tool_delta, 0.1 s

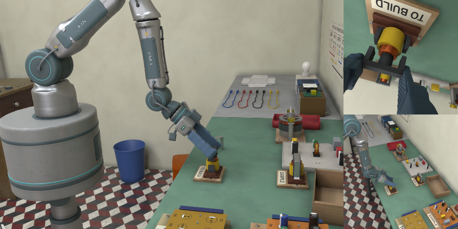R 119 447 1117, 72 66 -19, 26 -1 97, 59. Camera 540, -2 28 96, 100 6 0

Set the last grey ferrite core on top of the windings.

R503500501500500500488
